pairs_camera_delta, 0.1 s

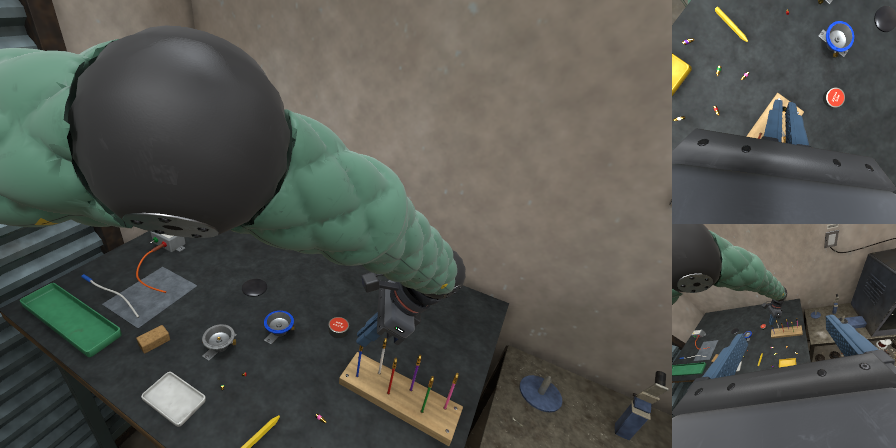R -24 122 116, 42 -14 90, 89 25 -38, 110. L 55 218 743, -55 67 50, 13 -53 84, 7. Camera 727, 6 -84 -54

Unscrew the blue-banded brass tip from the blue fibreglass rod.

R: position x=+0 y=+0 z=+0 | L: position x=+0 y=+0 z=+2 rotation rx=+2.1 ry=-23.0 rz=-15.0 grip=-7
